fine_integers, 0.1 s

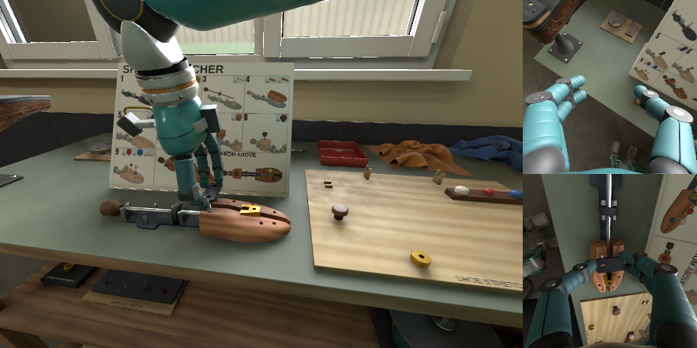R 484 43 81, 19 -11 -98, 97 -14 20, 37, tips 0 -27 145, 12 21 146, -12 33 148. L 507 349 259, 60 16 -79, 26 -97 0, 69, tips 0 44 145, 12 -43 147, -12 -43 147. Base. Head -7 28. Camera 197 -11 253, 88 -11 -46, -12 -99 0
48395,4268,8057,22297,19051,1012,3718,0,-2719,14521,1152,2102,14594,-1151,3317,14751,50663,34922,25918,-28672,-3756,-9952,6936,0,4391,14547,1151,-4258,14671,-1152,-4252,14664,0,0,0,-1214,4804

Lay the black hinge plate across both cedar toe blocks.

48410,4361,7658,22178,19095,981,2237,0,-1853,14321,1152,2125,14618,-1151,1915,14450,50662,34877,25912,-28674,-3754,-9952,6969,0,4388,14547,1151,-4267,14671,-1151,-4287,14666,0,-2,0,-1203,4803
